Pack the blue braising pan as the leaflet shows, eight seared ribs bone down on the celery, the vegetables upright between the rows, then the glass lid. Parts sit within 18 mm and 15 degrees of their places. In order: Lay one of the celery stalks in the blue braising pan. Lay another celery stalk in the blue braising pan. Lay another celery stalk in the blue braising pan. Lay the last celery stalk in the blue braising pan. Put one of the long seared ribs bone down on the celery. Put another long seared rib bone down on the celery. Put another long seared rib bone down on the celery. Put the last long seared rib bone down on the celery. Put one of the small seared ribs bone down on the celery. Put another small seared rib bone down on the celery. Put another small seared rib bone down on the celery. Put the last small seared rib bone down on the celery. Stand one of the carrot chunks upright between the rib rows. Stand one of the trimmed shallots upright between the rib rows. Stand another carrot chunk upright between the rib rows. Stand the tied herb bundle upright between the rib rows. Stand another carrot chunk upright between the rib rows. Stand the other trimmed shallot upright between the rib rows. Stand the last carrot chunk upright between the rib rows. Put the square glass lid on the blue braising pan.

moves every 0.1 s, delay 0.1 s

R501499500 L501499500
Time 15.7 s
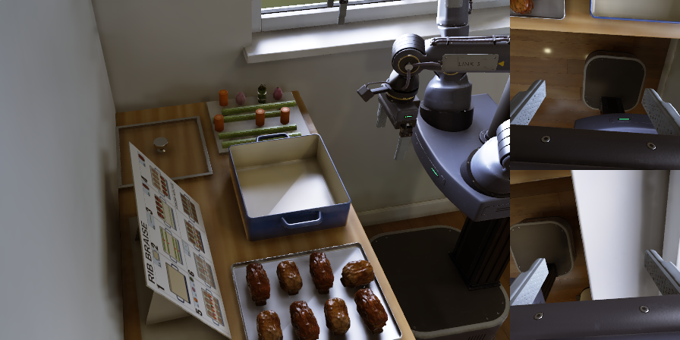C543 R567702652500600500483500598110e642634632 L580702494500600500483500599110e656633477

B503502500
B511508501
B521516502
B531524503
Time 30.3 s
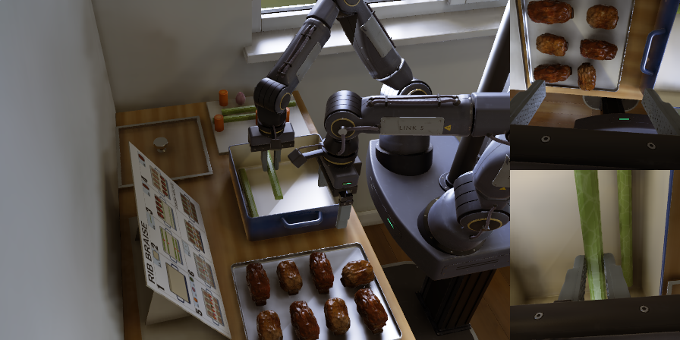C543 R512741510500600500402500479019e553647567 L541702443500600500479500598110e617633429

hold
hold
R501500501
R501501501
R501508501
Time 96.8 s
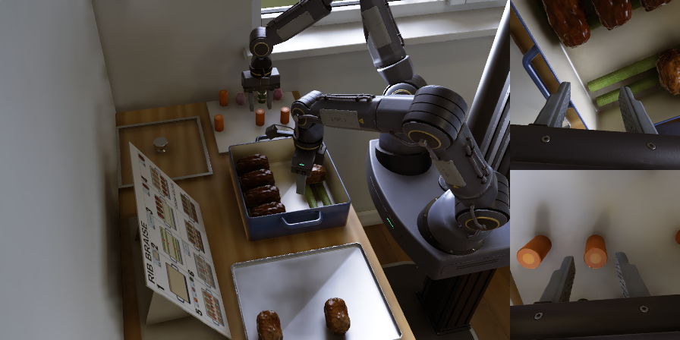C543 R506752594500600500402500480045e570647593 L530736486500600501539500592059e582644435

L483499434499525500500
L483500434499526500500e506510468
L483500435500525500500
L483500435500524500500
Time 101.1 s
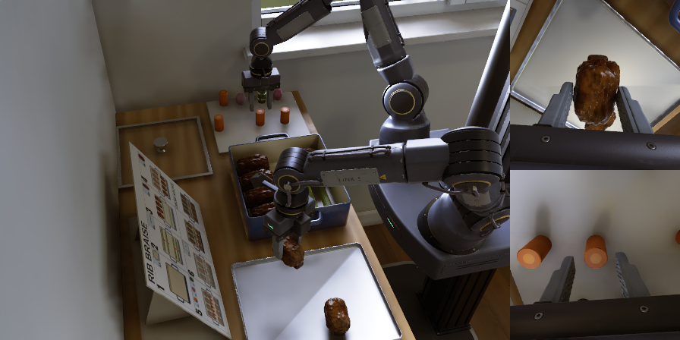C543 R506752593500600500402500480045e569646593 L521731445500600499564501577049e590645420

L523499563501470500500
L524499564501470500500
L524499565500471500500
L524499563500473500500
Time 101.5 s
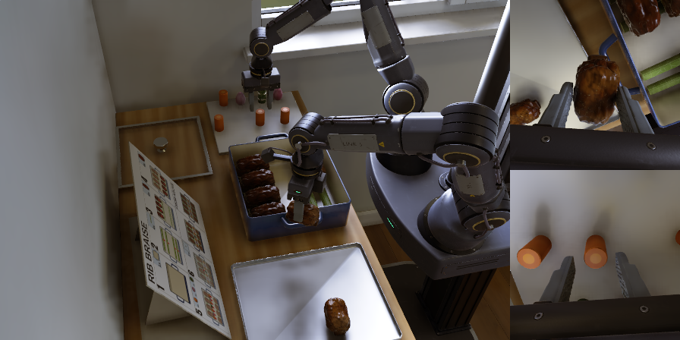C543 R506752593500600500402500480045e569646593 L531731472499600499526501596049e590641430

L524500564501474500500
L523500563501476500500
L522503559501479500500
L521507553501483500500
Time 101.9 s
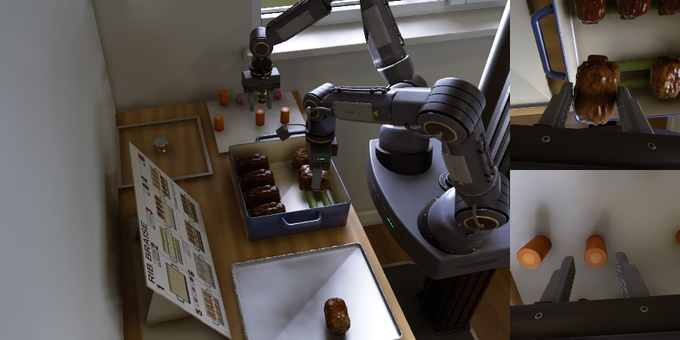C543 R506752594500600500402500480045e569646593 L542732502500600499488501599049e586639445

L516508540501488500500
L510507526501493500500
L505504512
L503501503500499500500
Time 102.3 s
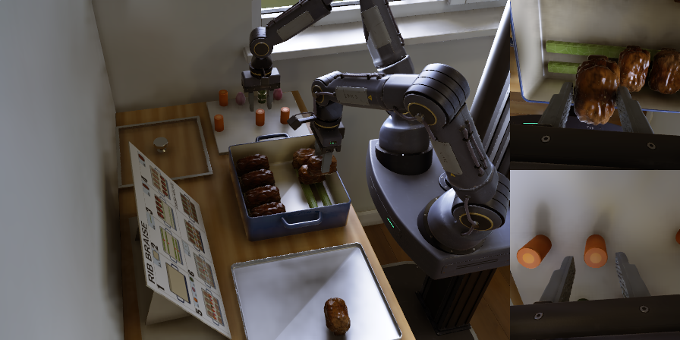C543 R506752594500600500402500480045e569646593 L545735511500600500480500598049e583640453

hold
L501498499
L500500499
L500506499
L500515499e491506500
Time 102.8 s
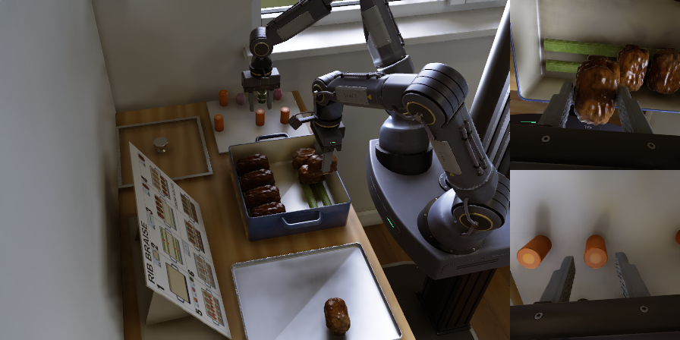C543 R506752594500600500402500480045e569646593 L545736511500600499479501598049e583640454

L500526499
L501533498
L501535498
L501533499
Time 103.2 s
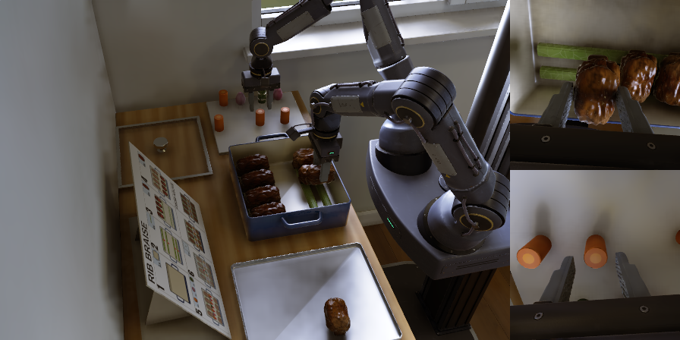C543 R506752594500600500402500480045e570647593 L545748511500600499479501598049e576645457

L501525500
L501517500501500500510
L502508499501500500504
hold
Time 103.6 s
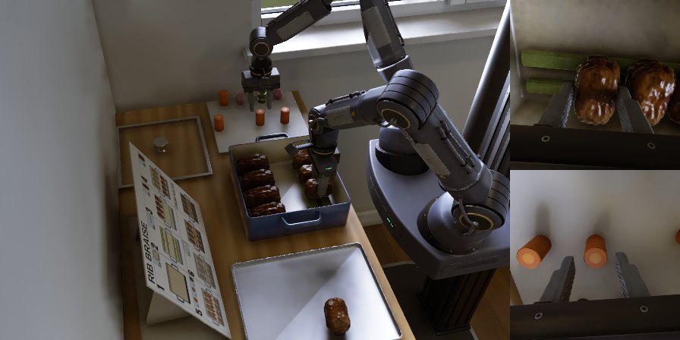C543 R506752594500600500402500480045e570647593 L545758511500600500479500598049e573647459

hold
hold
hold
L501497499
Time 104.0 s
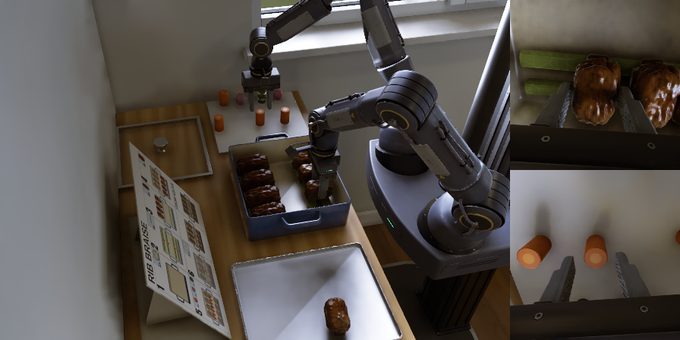C543 R506752594500600500402500480045e570647593 L545758511500600500479500598053e573647459

L501489499500501501500
L501478499500502501500
L501462498500507500500
L501451493500514500500
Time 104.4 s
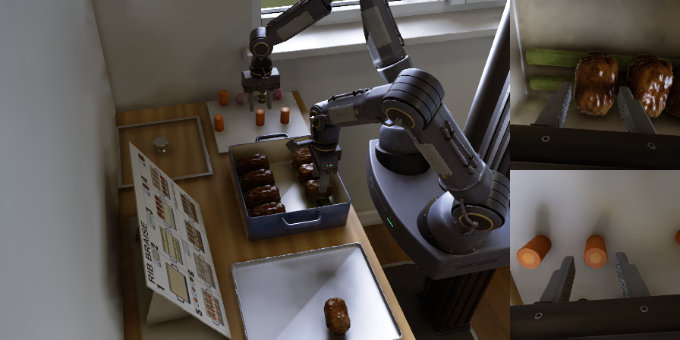C543 R506752594500600500402500480045e570647593 L545749511500600500484500599053e577644456

L501456474500522500500
L502471452500528500516
L502487438500530499500
L502495432499531500500
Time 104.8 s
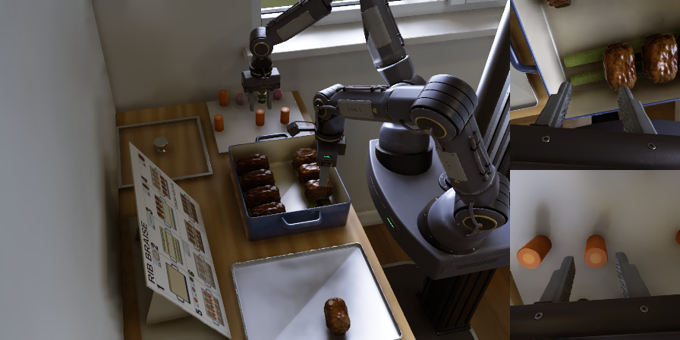C543 R506752593500600500402500480045e569647593 L545736494500600501522499598053e588640439

L503500432499531500500e527499460
L503500432499532500500e529500464
L502500431500533500500
L502500433500533500500
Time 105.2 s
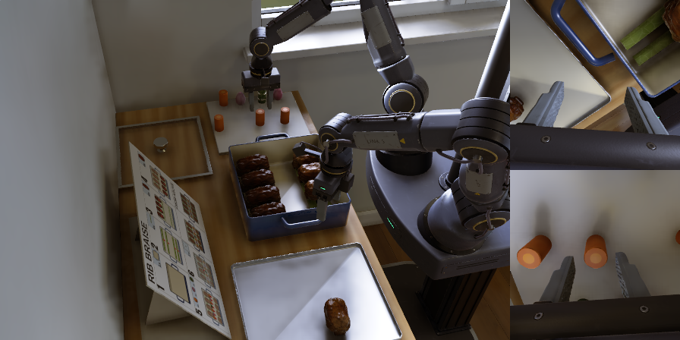C543 R506752593500600500402500480045e569647593 L545736465500600501563500577069e601639424

L502500431499533500500
L502500432499532500500
L502505434499530500500
L502513436499529500500
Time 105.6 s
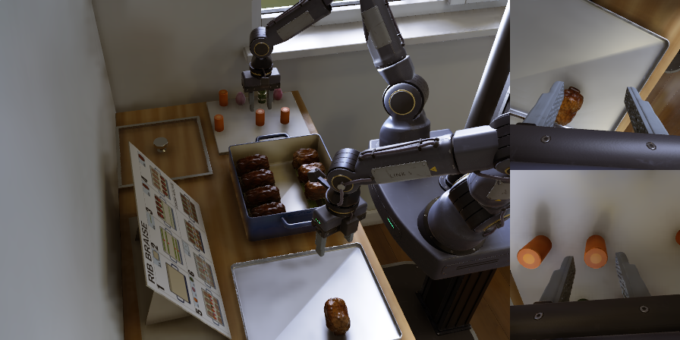C543 R506752593500600500402500480045e569647593 L546737436500600501591500541069e611639417

L502527447499525500500
L502538461499519500500
L501536474500514500500
L501525484500508501500
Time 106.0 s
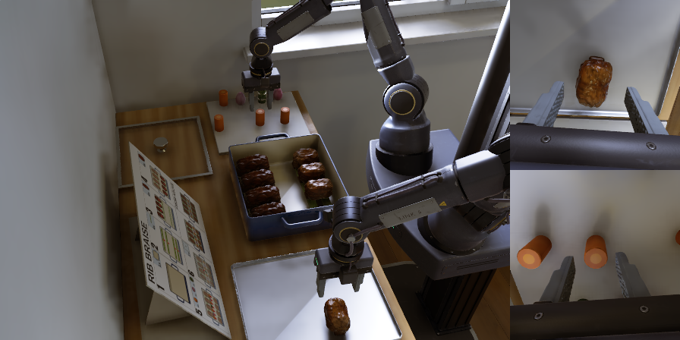C543 R506752593500600500402500480045e569647593 L546750418501600501599499512069e608644410

L501512493
L501503498499501500500
hold
hold
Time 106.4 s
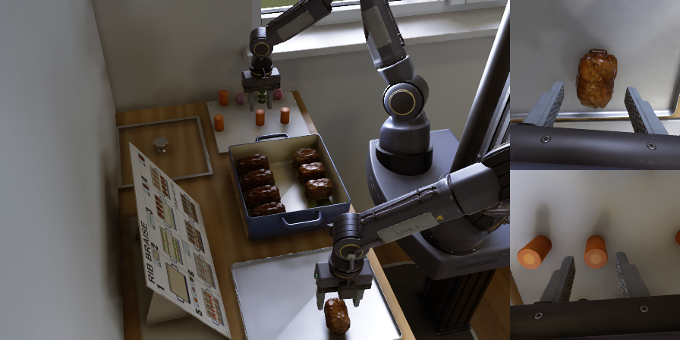C543 R506752593500600500402500480045e569647593 L546753416500600500600500509069e607646409

L501508500500497500500
L501517500500495500500
L501520500
L501517500500499501474
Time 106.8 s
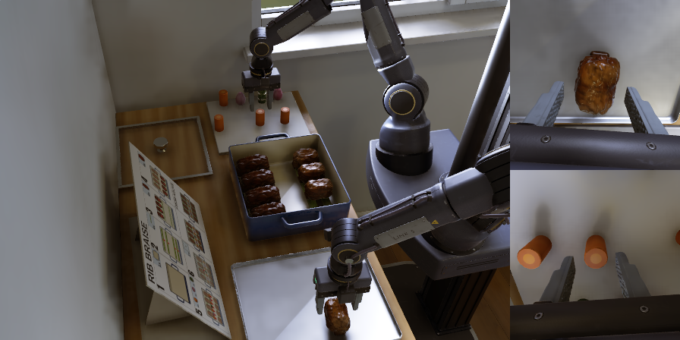C543 R506752593500600500402500480045e569647593 L546759416500600500599500513069e603648407

L501511501
L501503500
L501500500
hold
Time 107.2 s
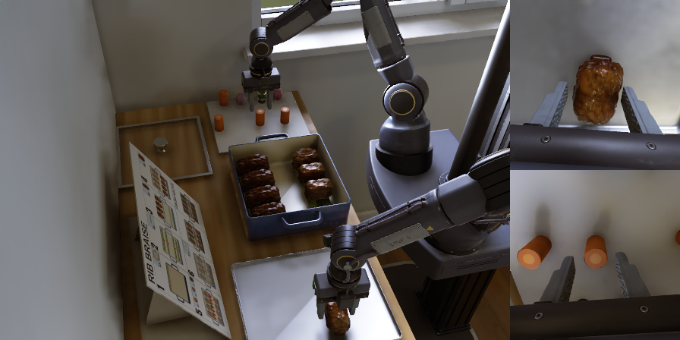C543 R506752593500600500402500480045e569647593 L546762416500600500599500513052e602649406

hold
L501498500
L501490500
L501478500500499500500
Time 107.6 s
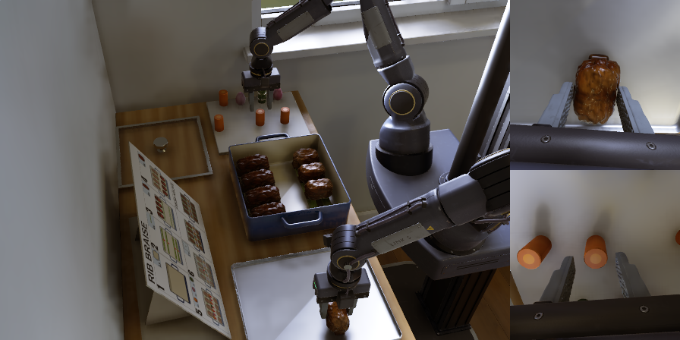C543 R506752593500600500402500480045e569647593 L546760416500600500599500513049e603648407

L501460500500497500500
L501446502500493500500
L501441509500484500500
L501445521500474500500
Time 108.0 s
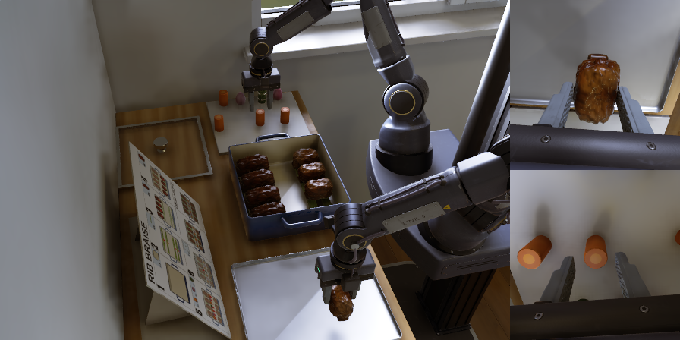C543 R506752593500600500402500480045e570647593 L546740418500600500597500526049e613641414

L501465540500467500500
L502485557500463500500
L503497565501462500500
L503499567501460500500e482500506
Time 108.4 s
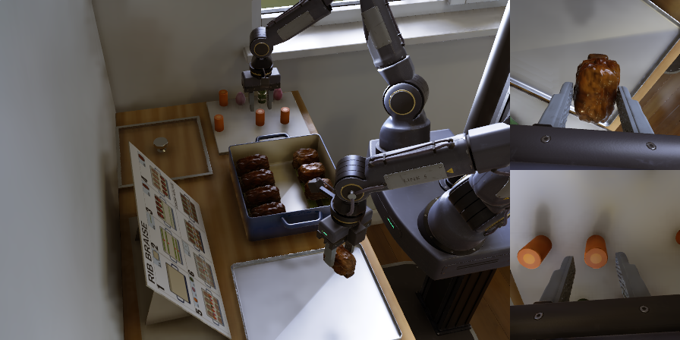C543 R506752593500600500402500480045e569647593 L547731443499600499566501575049e614637421

L503500567501460500500e476502507
L502500569501460500500
L502499569501462500500
L503500569501464500500
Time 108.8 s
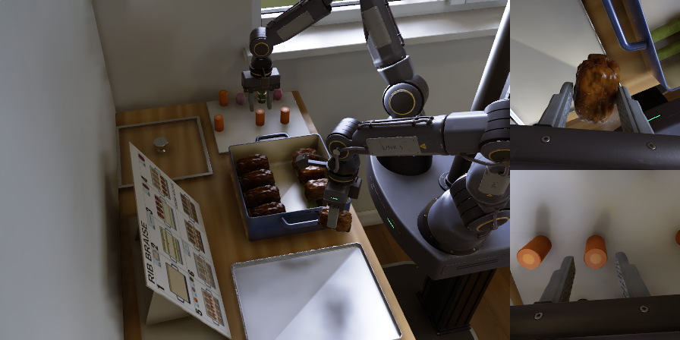C543 R506752593500600500402500480045e569647593 L547731468500600499521501598049e603637426

L503504564501469500500
L502507557501475500500
L502509544501482500500
L502508529500490501500
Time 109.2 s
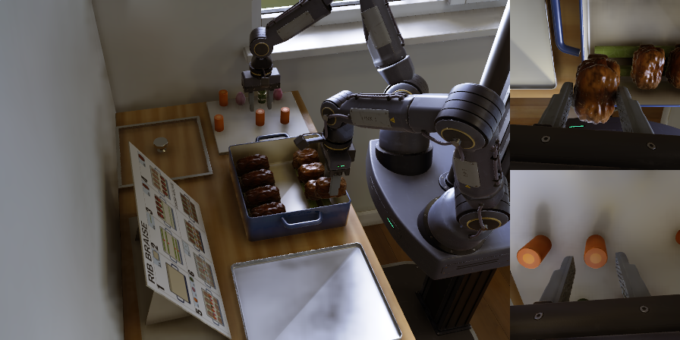C543 R506752594500600500402500480045e569647593 L548734492501600499483501599048e590639438

L501504513500496501500
hold
L501499499501499500500
hold
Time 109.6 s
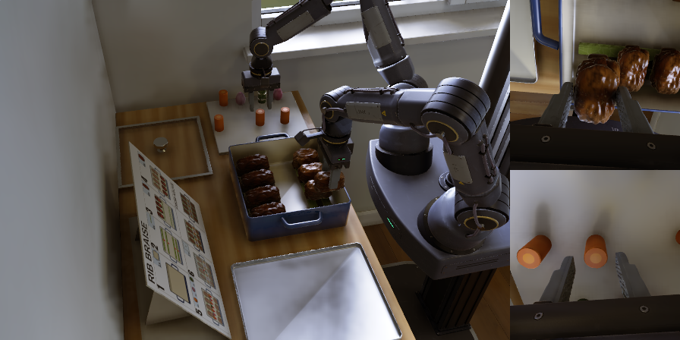C543 R506752593500600500402500480045e569647593 L548735496500600500479500598048e589639440

L501500499
L501506499
L501515498
L500526498
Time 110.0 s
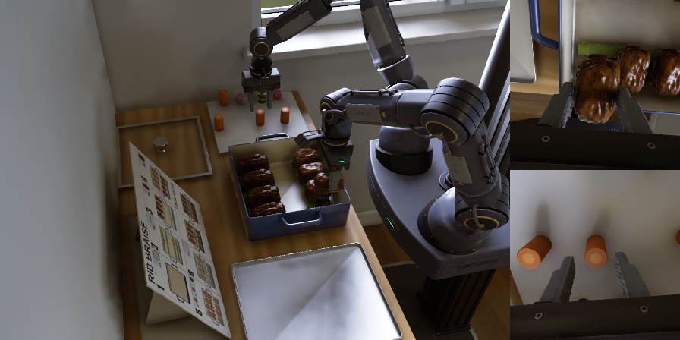C543 R506752594500600500402500480045e569647593 L548738496500600500479500598048e587640441

L500534499
L501536499
L502532499e480512506
L502525499
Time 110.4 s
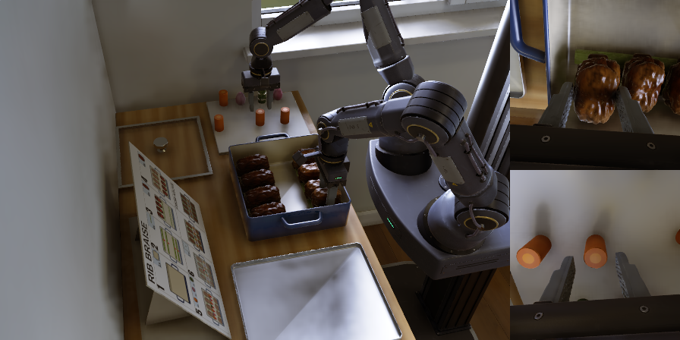C543 R506752594500600500402500480045e569647593 L548753496500600500479500598048e579644444

L501517500500500500510
L502508500500501500504
hold
hold
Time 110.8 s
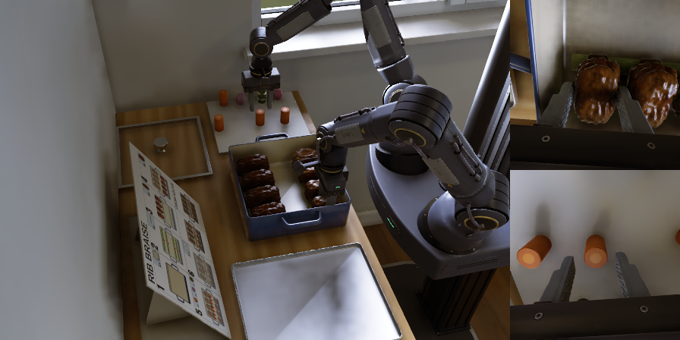C543 R506752594500600500402500480045e569646593 L548758496500600500480500598055e576646445

hold
hold
L501498499
L501490499
L501478499
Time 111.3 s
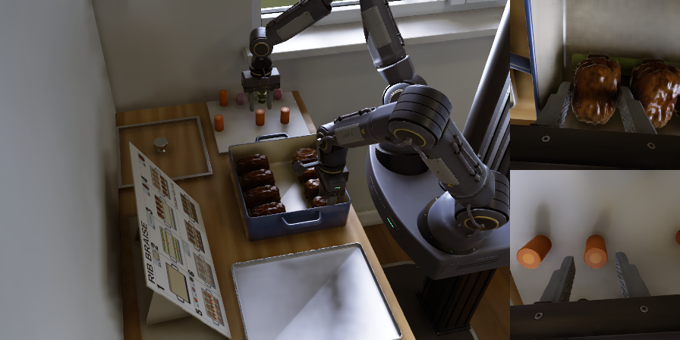C543 R506752594500600500402500480045e569647593 L548757496500600500480500598053e577645445

L501461500
L501448499
L501439494
L501440486
